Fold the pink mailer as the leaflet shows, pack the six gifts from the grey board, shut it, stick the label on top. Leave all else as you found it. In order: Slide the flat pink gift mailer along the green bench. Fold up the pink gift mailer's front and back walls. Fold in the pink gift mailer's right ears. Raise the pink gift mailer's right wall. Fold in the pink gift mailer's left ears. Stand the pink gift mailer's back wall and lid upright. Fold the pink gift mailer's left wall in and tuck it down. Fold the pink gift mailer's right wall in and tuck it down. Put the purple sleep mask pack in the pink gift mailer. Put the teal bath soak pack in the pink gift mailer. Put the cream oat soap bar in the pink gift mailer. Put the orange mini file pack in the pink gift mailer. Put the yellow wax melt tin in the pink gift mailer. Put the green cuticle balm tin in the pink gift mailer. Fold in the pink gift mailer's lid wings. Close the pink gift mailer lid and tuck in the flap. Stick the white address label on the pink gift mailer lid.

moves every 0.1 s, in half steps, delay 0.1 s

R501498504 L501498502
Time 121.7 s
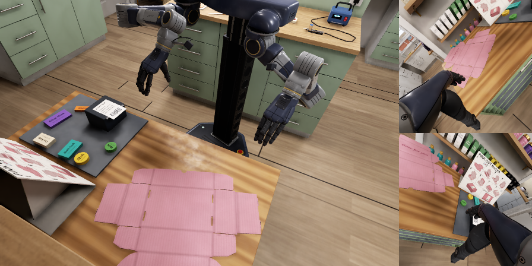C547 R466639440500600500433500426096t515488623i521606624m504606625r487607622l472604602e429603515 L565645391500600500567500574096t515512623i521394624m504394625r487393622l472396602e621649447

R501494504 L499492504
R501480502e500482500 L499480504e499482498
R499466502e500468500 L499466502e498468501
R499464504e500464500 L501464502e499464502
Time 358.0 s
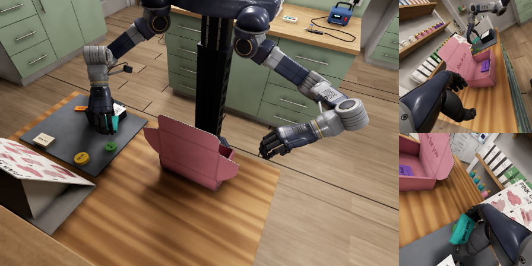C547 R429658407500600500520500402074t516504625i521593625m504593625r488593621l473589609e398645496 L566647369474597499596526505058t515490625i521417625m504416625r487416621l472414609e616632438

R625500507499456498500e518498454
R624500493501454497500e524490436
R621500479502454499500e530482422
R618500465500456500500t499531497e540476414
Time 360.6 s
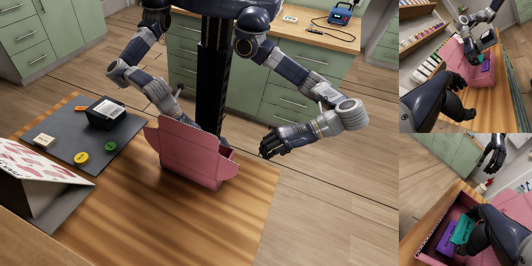C547 R500666390500600500590500456074t515504625i521593625m504593625r488593621l473589609e428637455 L566647369474596499596526505058t515490625i521417625m504416625r487416621l472414609e616632438

R498550505498502501500
R500542504
R499530503
R499516503
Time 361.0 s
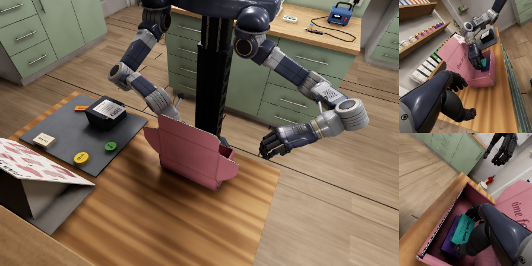C547 R500677390499600500589501454074t515504625i521593625m504593625r488593621l473589609e428642458 L566647369474596499596526505058t515490625i521417625m504416625r487416621l472414609e616632438

R499506503t501531497m501491500r500494501
hold
hold
Rr500495500
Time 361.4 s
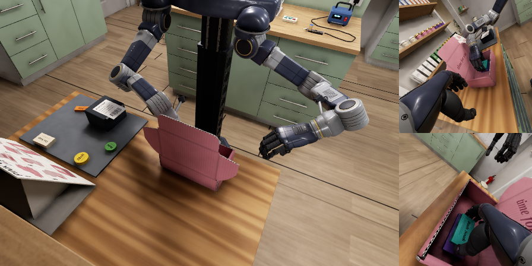C547 R500680390499600500589500454074t515504625i521593625m504593625r487593622l473589609e429644459 L566647369474596499596526505058t515490625i521417625m504416625r487416621l472414609e616632438

Rt500523499i499488501m500493500r500497500
Rt500508500i500496500m500498500r500499500l500501500
Rt500499500i500501500m500501500r500501500
Rt500498500i500502500m500502500r500502500l500502499
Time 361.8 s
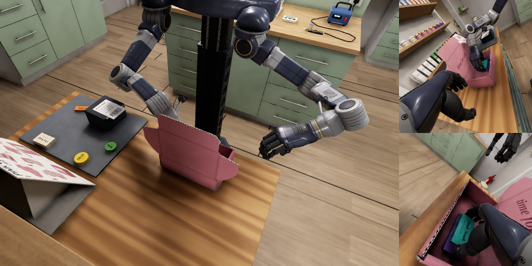C547 R500680390499600500589500454076t516503624i521594625m504594625r487594622l473589609e429644459 L566647369474596499596526505058t515490625i521417625m504416625r487416621l472414609e616632438

Rt500497500i500503500m500503500r500503500l500503499
Rt500497500i500504500m500504500r500504500l500504499
Rt500491500i500505500m500507500r500507500l499509496
Rt500493500i500504500m500504500r500505500l499508496
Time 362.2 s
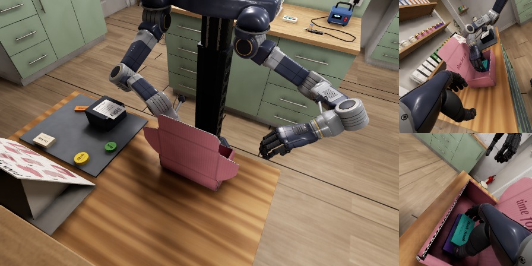C547 R500680390499600500589500454085t515498624i521598625m504598625r487598622l473593608e429644459 L566647369474596499596526505058t515490625i521417625m504416625r487416621l472414609e616632438

hold
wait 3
R499496503
R499494503
R499490503
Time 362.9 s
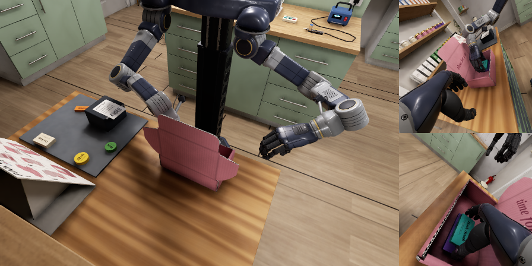C547 R500680390499600500589501454094t515492624i521601625m504601625r487602622l473597606e429644459 L566647369474596499596526505058t515490625i521417625m504416625r487416621l472414609e616632438

R499476503e494484494
R499458503
R496428505
R491402509499504498500
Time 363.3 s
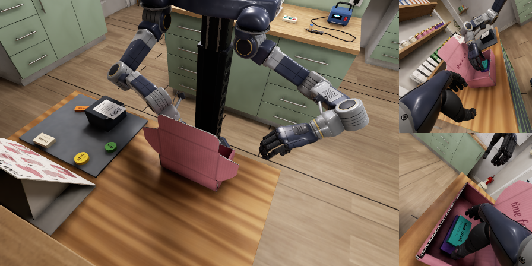C547 R500675390499600500589500454094t515492624i521601625m504601625r487602622l473597606e428641458 L566647369474596499596526505058t515490625i521417625m504416625r487416621l472414609e616632438

R469404522500512500500
R442424536502518499500e449476519
R416456551502526499500
R398482563500532500500
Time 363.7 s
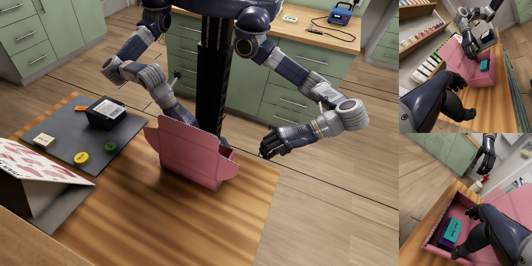C547 R493655394500600500585500447094t515492624i521601625m504601625r487602622l473597606e421634458 L567647369474596499596526505058t515490625i521417625m504416625r487416621l472414609e616632438

R392496564500536500500
R389500559500536500500e441528587 L499498503
R385500552503536501500e449520585
R382500542503536501500e458518582
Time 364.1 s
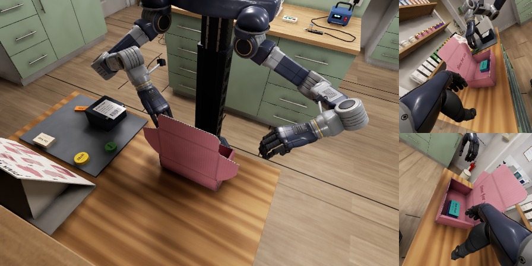C547 R469653407500600499568499427094t515492624i521601625m504601625r487602622l473597606e406640476 L566647369474596499596526505058t515490625i521417625m504416625r487416621l472414609e616632438

R379500530501536502500e469516576
R376500520501538502500e476510568
R375500509500538500500e481504556
R375502500502536499500e486500544
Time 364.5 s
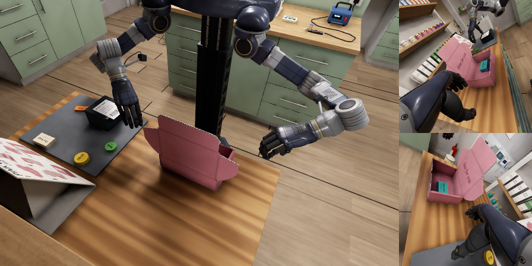C547 R443653413500600499544500410094t515492624i521601625m504601625r487602622l473598606e398644493 L566647369474596499596526505058t515490625i521417625m504416625r487416621l472414609e616631438

R375500493500536500500e488494532
R375498489501536502500e487488523
R376498486501534502500e488484511
R375498484498534501500e489482506
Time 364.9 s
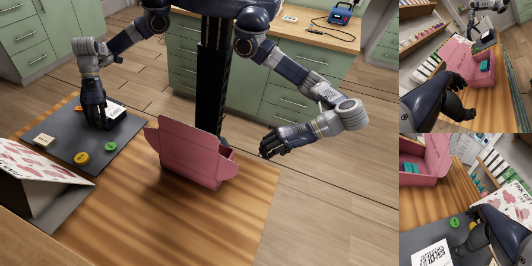C547 R415653412501600500518500402094t515492624i521601625m504601625r487602622l472598606e395643501 L566647369474596499596526505058t515490625i521417625m504416625r487416621l472414609e616631438

R375500484498536501500e489482501
R375500484499536503500e488476495
R378500485501536502500
R378500485500536500500
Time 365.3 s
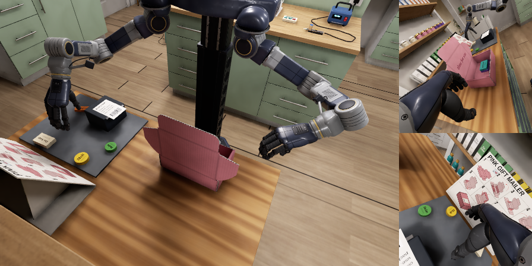C547 R387653408500600500491500400094t515492624i521601625m504601625r487602622l472598606e393638502 L566647369474596499596526505058t515490625i521417625m504416625r487416621l472414609e616632438

R385510486498532501500
R399524487499528503500
R429546491499522503500
R459564495498514501500e507514496
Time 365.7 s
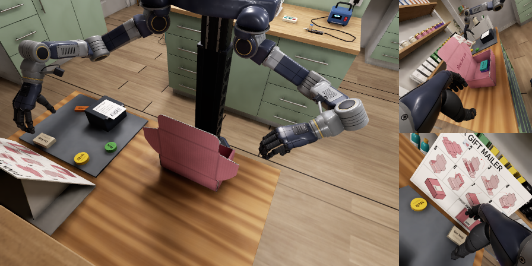C547 R362656404501600501467501406094t515492624i521601625m504601625r487602622l472598606e392633497 L566647369474597499596526505058t515490625i521417625m504416625r487416621l472414609e616631438

R483560498
R494544501
R501522502
hold
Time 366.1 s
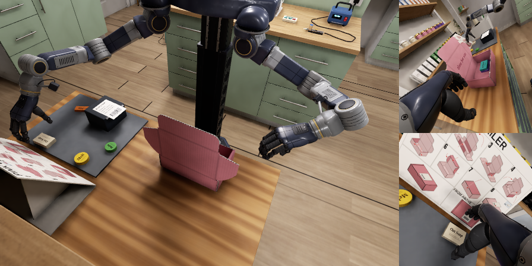C547 R356668403501600500461500408094t515492624i521601625m504601625r487602622l472598606e393637497 L566647369474597499596526505058t515490625i521417625m504416625r487416621l472414609e616631438

hold
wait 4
R503500501
hold
R501498502
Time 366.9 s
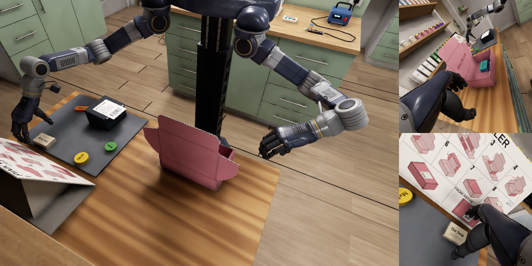C547 R356669403500600500461500408094t515492624i521601625m504601625r487602622l472598606e394638497 L566647369474597499596526505058t515490625i521417625m504416625r487416621l472414609e616631438

hold
hold
R497514504
R496530505500502500500
R496544505
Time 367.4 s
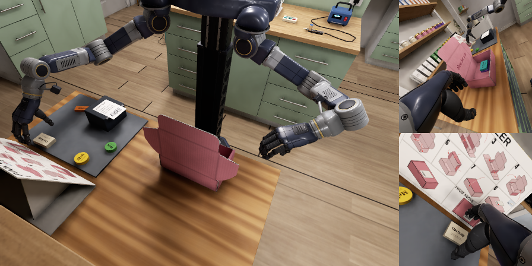C547 R356671403500600500461500408094t515492624i521601625m504601625r487602622l472598606e394638497 L566647369474597499596526505058t515490625i521417625m504416625r487416621l472414609e616631438

R496550505
R497542504
R499526503
R501510502
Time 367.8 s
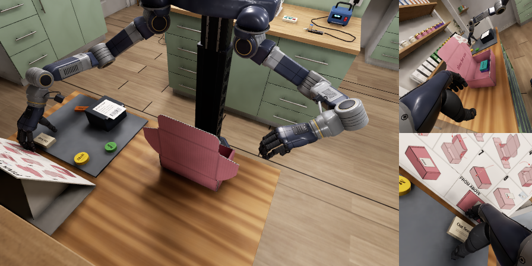C547 R355681404500600500460500408093t515492624i521601625m504601625r487602622l472598606e396642498 L566647369474597499596526505058t515490625i521417625m504416625r487416621l472414609e616631438

Rm500501500
hold
Ri500501500
Rt500504500i500496500m500496500r500496500l500495502
Ri500495500r500495500
Rt499504500m500495500r500495500l500495502
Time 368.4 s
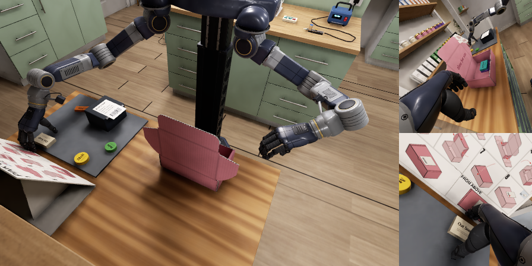C547 R355681404500600500460500408091t516494625i521600626m504600625r487601622l473596607e396643498 L566647369474596499596526505058t515490625i521417625m504416625r487416621l472414609e616631438

Rt499504500i500496500m500495500r500495500l499494501
Rt500504500i500496500m500495500r500495500l499496500
Rt500504500i500495500m500495500r500495500l499498500
Rt500504500i500496500m500495500r500495500l500502499
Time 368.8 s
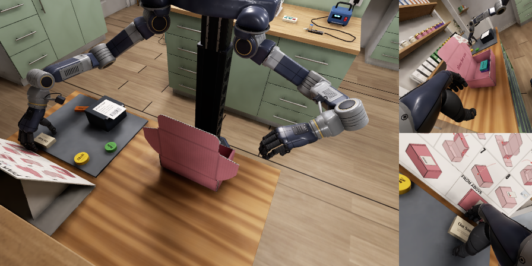C547 R355682403500600500460500408079t515499625i521593626m504593625r487594622l473584611e396643498 L566647369474597499596526505058t515490625i521417625m504416625r487416621l472414609e616631438

Rt500504500i500496500m500495500r500495500l499503498
Rt500503500i500496500m500495500r500495500l499504498
Rt500504500i500495500m500495500r500495500l499508498
Ri500495500m500495500r500495500
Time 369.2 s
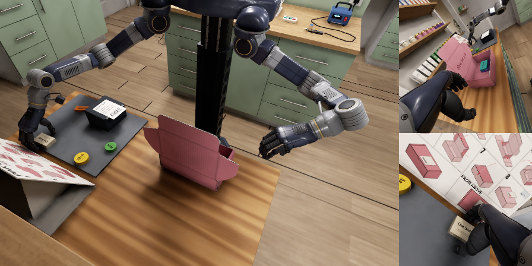C547 R355682403500600500460500408068t515504625i521588625m504587625r487587622l473582611e396643498 L566647369474597499596526505058t515490625i521417625m504416625r487416621l472414609e616631438

Rt500504500i500495500m500495500r500495500
Rt500504500i500495500m500495500r500495500
Rt500504500i500495500m500495500r500495500
Rt500504500i500495500m500495500r500495500
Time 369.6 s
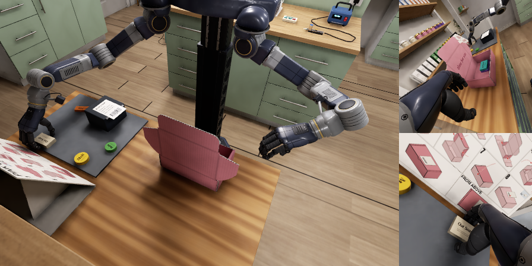C547 R355681404500600500460500408058t515508625i521582625m504581626r487581622l472590609e396643498 L566647369474597499596526505058t515490625i521417625m504416625r487416621l472414609e616631438

Rt500504500i500495500m500495500r500495500
Rt500504500i500495500m500495500r500495500
Rt500504500i500495500m500495500r500495500
Rt500504500i500495500m500494500r500495500
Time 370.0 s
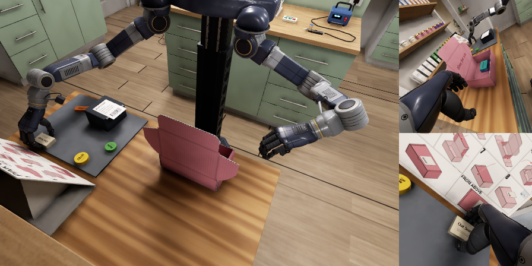C547 R355681404500600500460500408047t515513625i521575626m504575626r487575622l472590609e396643498 L566647369474597499596526505058t515490625i521417625m504416625r487416621l472414609e616631438

Rt500505500i500495500m500494500r500495500
Rt500501500i500499500m500499500r500494500
Rt500512498i500495498m500498498r500499500
Rt501524495i500490497m500495497r500497499l500499500
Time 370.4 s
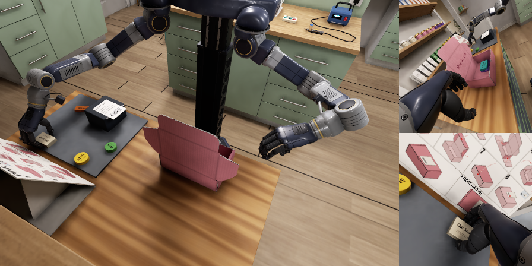C547 R355681403500600500460500408042t515514625i521571626m504571626r487570622l472590609e396643498 L566647369474597499596526505058t515490625i521417625m504416625r487416621l472414609e616631438

Rt502531492i500486496m500493497r501496499
Rt501529493m500492498l500499500
Rt501529493i499484496m500491498l500498501
Rt500529493
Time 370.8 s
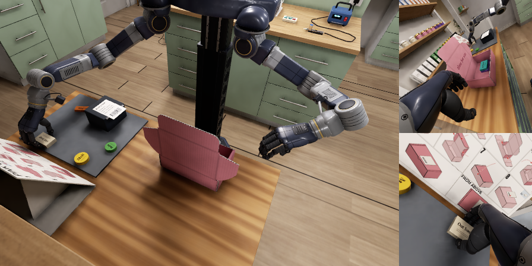C547 R355682404500600500460500408039t516517624i521571625m504571625r488570622l472589609e396643498 L566647369474597499596526505058t515490625i521417625m504416625r487416621l472414609e616631438

hold
Rl500501500
hold
R499496503
R499482503
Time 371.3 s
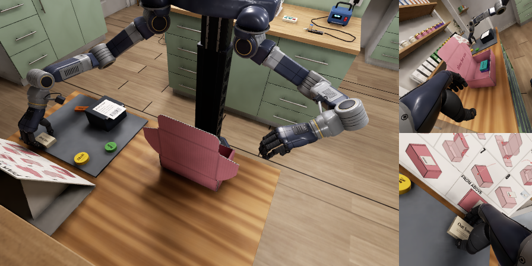C547 R355682404500600500460500408039t516517624i520571625m504571625r488570622l472588610e396643498 L566647369474597499596526505058t515490625i521417625m504416625r487416621l472414609e616631438

R501464502
R505432502e486472499
R514408504e479460500
R540412506
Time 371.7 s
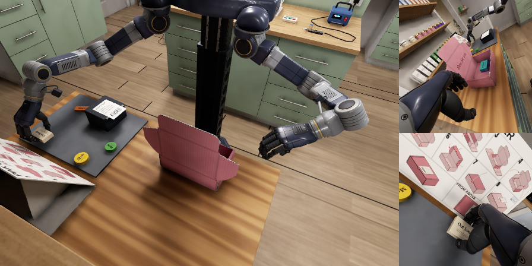C547 R356671404500600500460500408039t516517624i520571625m504571625r488570622l472588610e394640498 L566647369474597499596526505058t515490625i521417625m504416625r487416621l472414609e616632438

R569430505500502500500
R595460507t499529492r500495498
R614484508
R621496509e511524503
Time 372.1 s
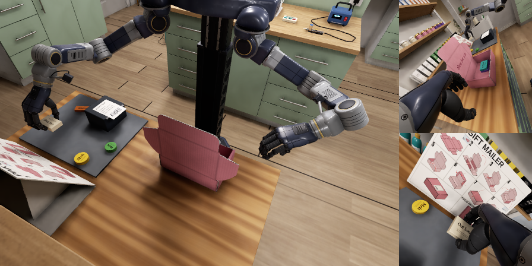C547 R372658405500600500459500409039t516517624i520571625m504571625r487570622l472588610e393638500 L566647369474597499596526505058t515490625i521417625m504416625r487416621l472414609e616631438

R623500508e511520496
R624502509502502499500t499529493r500496499e514518488
R623500508e515516478
R621500509e518514470
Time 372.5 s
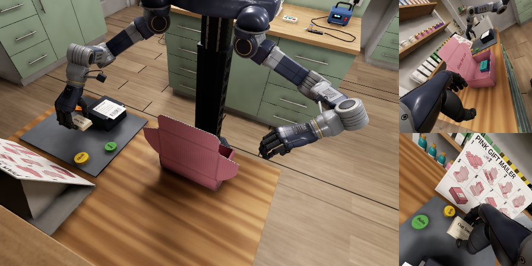C547 R400658406499600500458500409039t515517624i520571625m504571625r487570621l472588610e396643499 L566647369474597499596526505058t515490625i521417625m504416625r487416621l472414609e616631438

R621500509e518510463
R623500508500502500500e521504452
R622498506e525500443
R622498501e531496433
